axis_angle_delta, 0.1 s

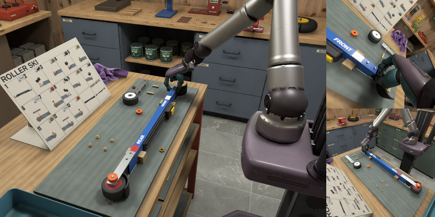R 487 -258 57, -1 -4 -100, 100 6 -1, 11, tips 15 33 125, 24 60 125, 7 58 125, -10 43 56, -22 42 51. Base. Camera 176 784 676, 27 -79 -55, -94 -33 1

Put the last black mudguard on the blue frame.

position: 0.0 0.0 -0.1; rotation: -0.78 -0.62 -0.02 0.1; gripper: 0.0; thumb: 0.0 0.4 -0.1; index: -0.1 -0.2 -0.1; middle: -0.1 -0.3 -0.1; ring: 0.0 0.0 0.0; little: 0.1 0.0 0.0
